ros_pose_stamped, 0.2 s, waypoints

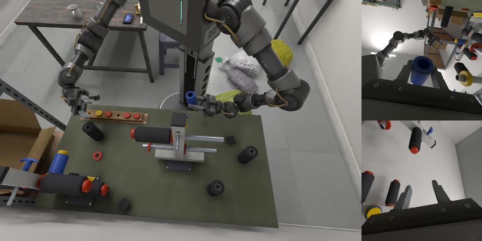R 622 -9 293, 4 92 39, -73 -24 64, 52. L 253 243 164, 55 -80 23, 81 58 10, 46. Base. Camera 651 505 884, -35 -29 -89, -64 77 0
right_pose: {position: {x: 0.6220, y: -0.0086, z: 0.2931}, orientation: {x: -0.206, y: 0.514, z: 0.760, w: 0.341}}
right_gripper: {position: 0.0523}
left_pose: {position: {x: 0.2532, y: 0.2427, z: 0.1635}, orientation: {x: 0.317, y: 0.531, z: -0.329, w: 0.713}}
left_gripper: {position: 0.0459}
base: {forward: 0.0000, left: 0.0000, turn_left: 0.000}

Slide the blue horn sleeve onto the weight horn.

right_pose: {position: {x: 0.6221, y: -0.0086, z: 0.2930}, orientation: {x: -0.205, y: 0.514, z: 0.760, w: 0.341}}
left_pose: {position: {x: 0.2636, y: 0.2331, z: 0.1738}, orientation: {x: 0.205, y: 0.562, z: -0.419, w: 0.684}}
left_gripper: {position: 0.0361}
